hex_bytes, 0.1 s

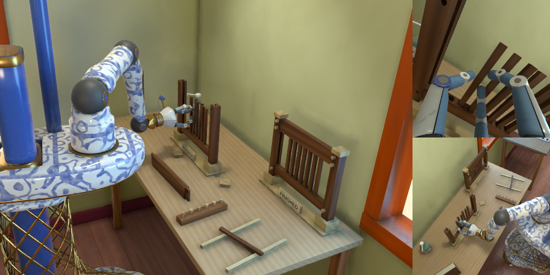R -47 752 1790, 81 1 58, 58 -5 -81, 29, tips 0 -22 147, 19 11 147, -20 11 147. Base. Camera 1635, 2 44 90, 100 -4 0

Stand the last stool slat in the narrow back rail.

8088167AC800800800CCA800800800800800800800800800800800800
